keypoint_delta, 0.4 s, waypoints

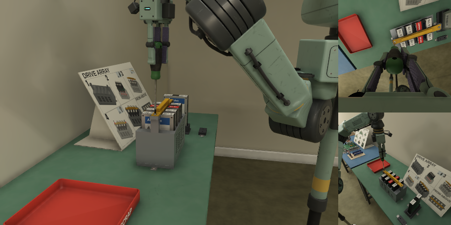R -35 55 766, -1 100 2, 50 -1 87, 31. Base. Camera 385, 0 27 96, 100 -1 0

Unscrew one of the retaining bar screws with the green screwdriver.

R498503503537500525467500475
